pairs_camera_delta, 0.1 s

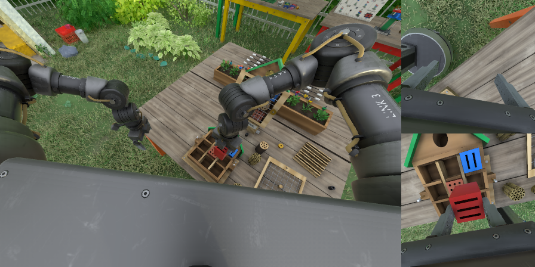R 102 64 607, 0 48 88, 75 58 -32, 53. L -281 22 691, 0 48 88, 6 -88 48, 110. Base. Camera 777, 0 -48 -88

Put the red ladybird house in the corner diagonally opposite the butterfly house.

R: position x=-56 y=-11 z=+2 rotation rx=+0.3 ry=-0.3 rz=-0.1 grip=-10 | L: position x=+1 y=+0 z=+0 | base forward=+0 left=+0 turn_left=+0.0
